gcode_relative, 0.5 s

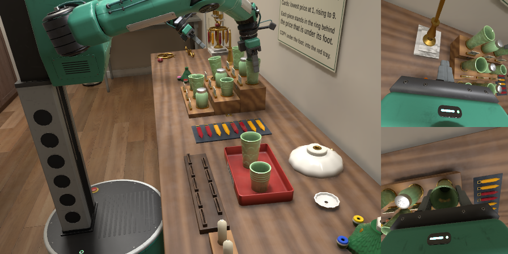R 699 -20 929, 17 1 -99, -1 -100 -1, 57. L 560 357 944, 66 -26 -70, -9 -96 27, 0. Base. Camera 295 -1222 1313, 10 89 -46, 99 -14 -6

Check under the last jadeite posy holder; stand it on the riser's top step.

T1 G91 G1 X0.4 Y0.4 Z-0.8 A0.0 B0.0 C0.0 S77.2
T2 G91 G1 X0.0 Y0.0 Z0.0 A0.0 B0.0 C0.0 S1.0
